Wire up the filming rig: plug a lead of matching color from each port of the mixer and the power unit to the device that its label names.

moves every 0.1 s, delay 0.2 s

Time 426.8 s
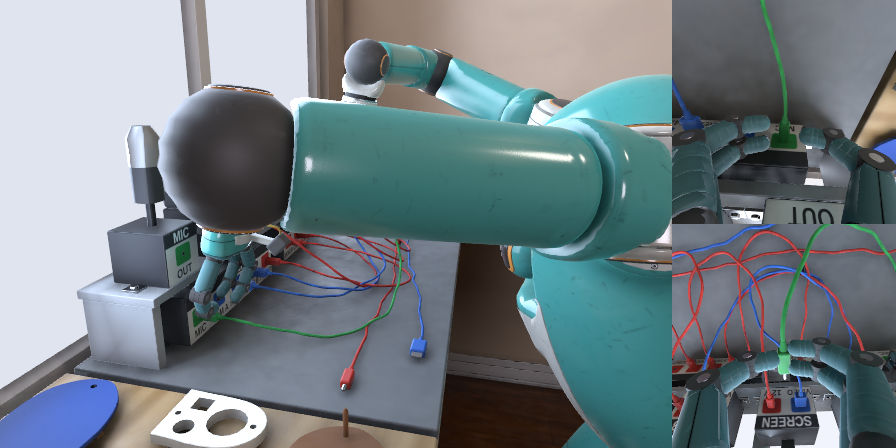C515 R502545465481598505472500404007t500487629i512512630m488511631e553492524 L459571407481598509471503404028t500523630i512479630m488478631e482509329

R484497452e463493464 L520479466
R483497446499499500500e464492459 L514480458
R483497446e467493456 L511481454499500499500
R482498447e469497454 L509481453498499500500
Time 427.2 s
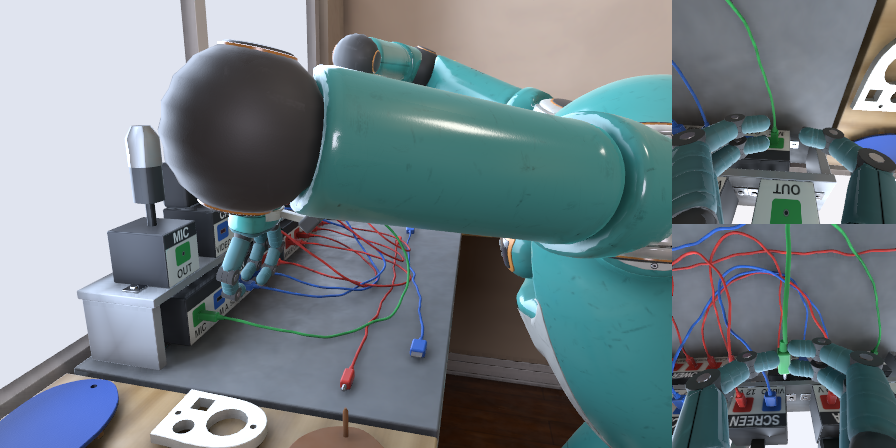C515 R496545450482598505473500404007t500487629i512512630m488511631e541490513 L470561397481598509471503404028t500523630i512479630m488478631e486504318

R482498447e473498453 L509481453
R482497447499499500500e477498451 L509482453
R483497447e481499451 L508482454498500499500
R482498448499499501500e485500451 L507483459
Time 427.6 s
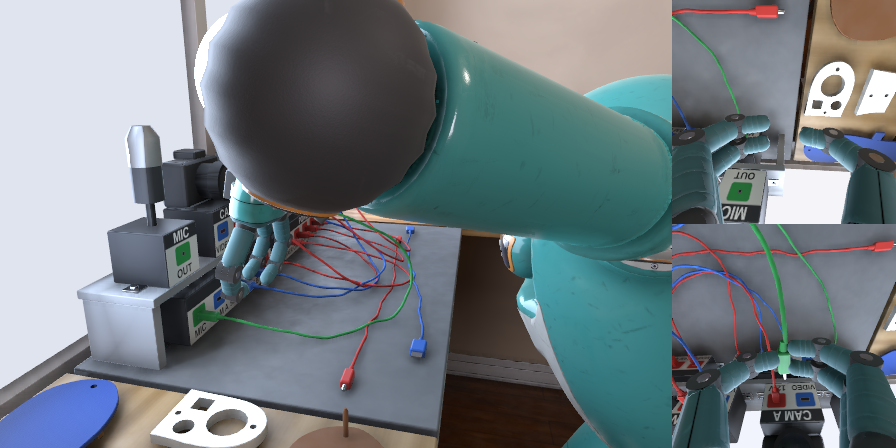C515 R488544427482598504473499404007t500487629i512512630m488511631e527488493 L474553377481598507472502404028t500523630i512479630m488478631e498499300

R480500451e488503451 L507486466
R474505462e490509457 L505490474
R468510476499499500500e492512466 L503494483
R466515493 L501497493
